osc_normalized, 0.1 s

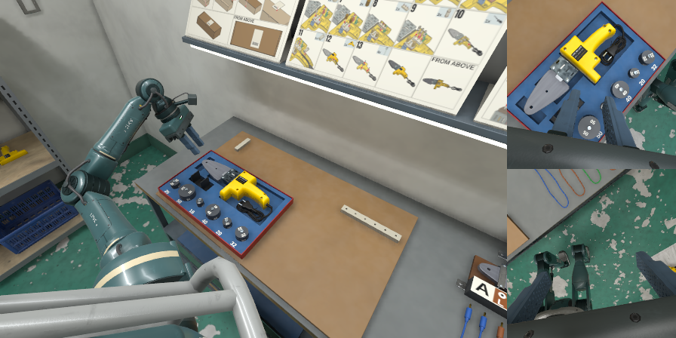R 382 -292 1159, 0 0 -100, 0 -100 0, 110. L 265 594 1049, 37 -29 -88, -61 -79 0, 30. Base. Camera 152 -43 1561, 30 64 -71, 89 -46 -4

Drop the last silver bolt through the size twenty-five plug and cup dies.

[0.000, 0.000, 0.000, 0.000, 0.000, 0.000, -1.00, 0.001, -0.002, 0.002, 0.000, 0.000, 0.000, 0.46, 0.000, 0.000, 0.000]
